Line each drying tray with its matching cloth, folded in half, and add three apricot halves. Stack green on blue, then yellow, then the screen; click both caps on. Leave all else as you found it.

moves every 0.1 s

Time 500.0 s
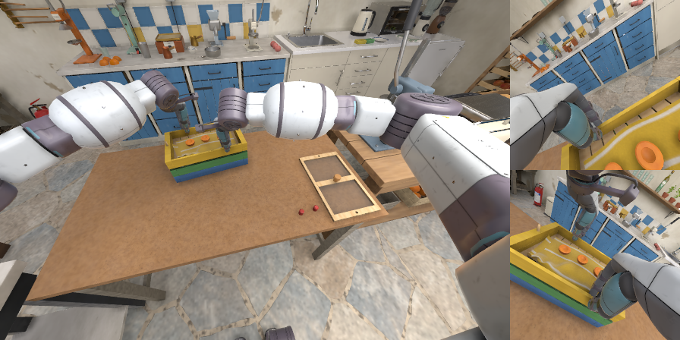C551 R473619378500600500467500595002t521545653i529568654m506568655e597562335 L424619412500600500533500405002t522455653i530433655m505432655e370564288 E488550

R500502499 L500502499
R500502499 L500502499
R500502499 L500502500
R500502500 L500502500
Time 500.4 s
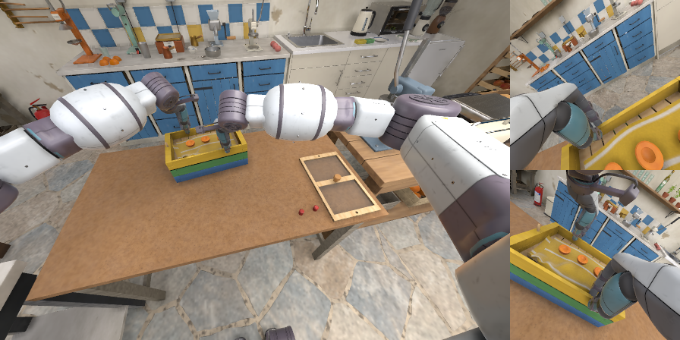C551 R473620378500600500467500595002t521545653i529568654m506568655e597563335 L424620412500600500533500406002t522455653i530433655m505432655e370565288 E488550

R500503500 L500502500
R501503500 L500503499
R500498500 L500499500
R500497500
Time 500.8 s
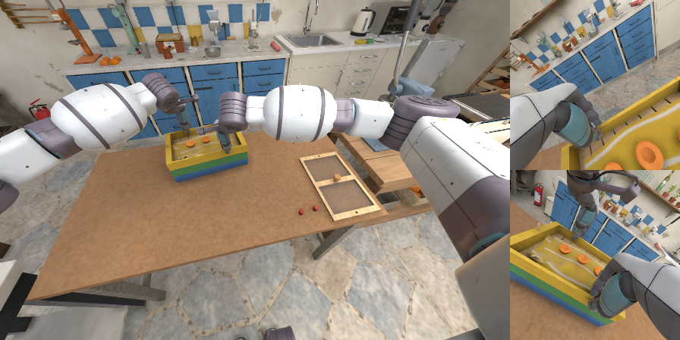C551 R473621378500600500467500595002t521545653i529568654m506568655e597564335 L424620412500600500533500405002t522455653i530433655m505432655e370565288 E488550

hold
hold
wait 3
R500501500 L500501500
R500502500 L500502500
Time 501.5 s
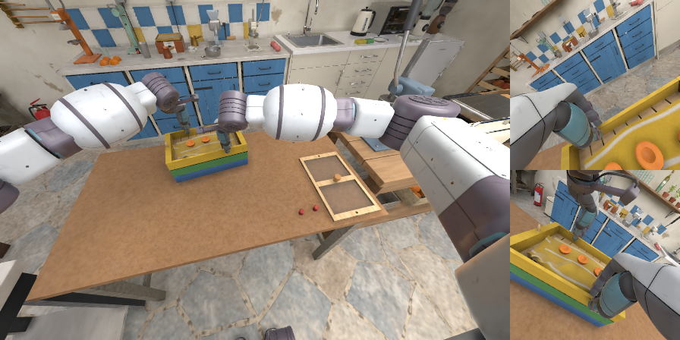C551 R473620378500600500467500595002t521545653i529568654m506568655e597563335 L424620412500600500533500405002t522455653i530433655m505432655e370565288 E488550

R500503500
R500503500 L500503499
R500503500
R500503500 L500502500
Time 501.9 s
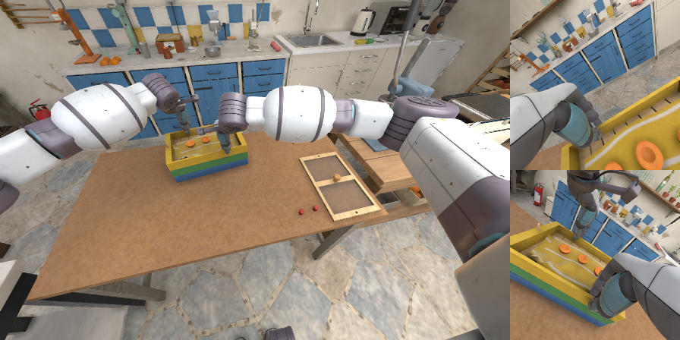C551 R473621378500600501467499595002t521545653i529568654m506568655e597564335 L424620412500600501533500406002t522455653i530433655m505432655e370565288 E488550

hold
hold
L500503500
hold
hold
L500502500
R500502500
Rt504524491m500492496
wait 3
R500500501 L500500501
hold
hold
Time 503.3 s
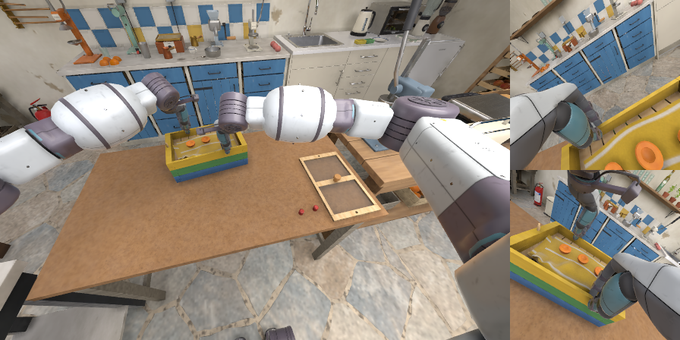C551 R473621378500600500467500594002t522545653i529568654m506568655e597564335 L424620412500600500533500405002t522455653i530433655m505432655e370565288 E488550

R500500500 L500500500
hold
Rt503521493i500489496m500493497 Lt502479492i499515494
Rt501509498i500495499m500497499 L500501500t501491497i499506498m500502499
R500501500t500499500i500501500m501500500 Lt500501500i500499500m500499500
R500501500m500501500
Li500499500m500499500
Rt500500499i500501500m500501500 Lt500500499m500499500
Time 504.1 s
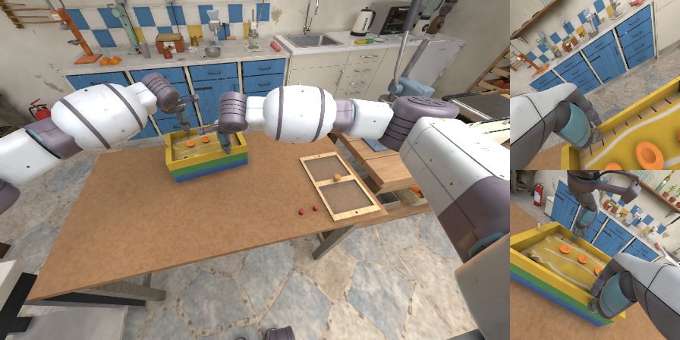C551 R473621378500600500467500595006t521543654i529569655m506570655e597564335 L424620412500600500533500405006t522457654i530431656m505430655e370565288 E488550

Rt500498500i500502500m500502500 Lt500502500i500498500m500497500
Rt500494500i500507500m500507500 L500500500t500505500i500493499m500494500
Rt500491500i500510500m500510500 Lt500509500i500488500m500491500
Rt500493500i500509500m500509500 Lt500509500i500488500m500490500
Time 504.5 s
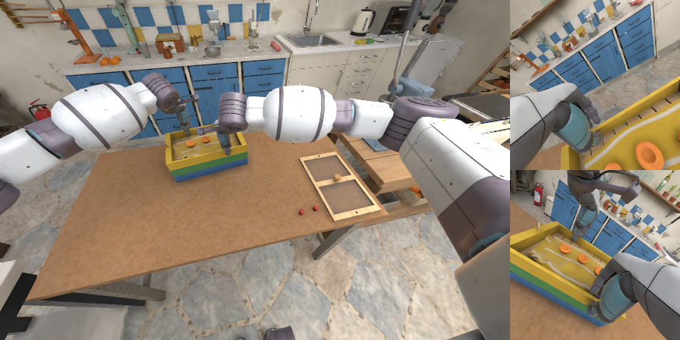C551 R473621378500600500467500595022t521536653i529578654m506578655e597564335 L424620412501600500533500405021t522464653i530422655m505423655e370565288 E488550

Rt500497500i501505500 Li500492500m500492500
Lt500502500i500497499
Rm500500499
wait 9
Rt500498500i500503500m500503500 Lt500501500i500498500m501498500
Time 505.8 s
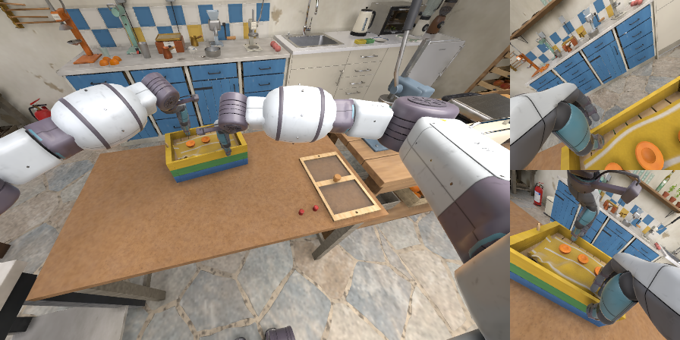C551 R473621378500600500467500595026t521534653i530581654m506581654e597564335 L424620412501600500533500405031t521468653i530417654m505417655e370565288 E488550

R500499500t500496500i500504500m500504500
R500495500 L500495500
R501489500 L500489499t500501500
R501484499500499500500 L500484499
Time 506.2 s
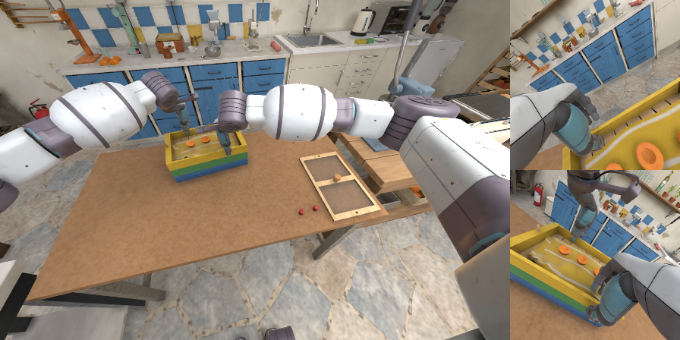C551 R473619378500600500467500595034t521531653i530585654m506585654e597563335 L424618412501600500533500405033t521469653i530415654m506415655e370564288 E488550

R503483499 L502483497
R507484499500497499500 L506482494500502500500
R513485499500496499500 L511482490500504500500
R518485498500494500500e520487494 L515483486500506501500
